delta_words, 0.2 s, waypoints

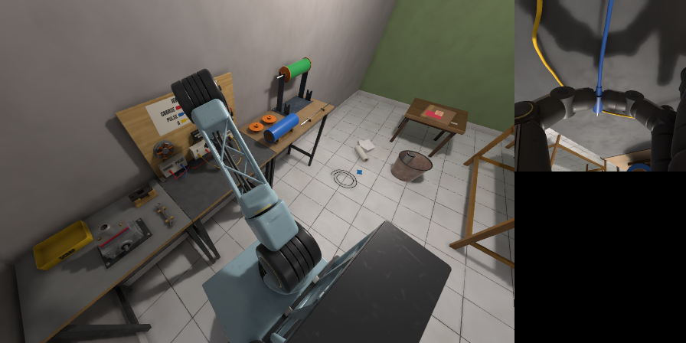R -190 788 825, 22 97 2, -17 2 99, 4, tips 0 -16 158, 30 104 173, 0 11 160, -30 94 177. Base. Camera 829, 0 75 66, 100 0 0

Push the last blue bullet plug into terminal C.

R right 0 tipaway 0 close 4t500509495i500502499m500484491r500500500 B500500500
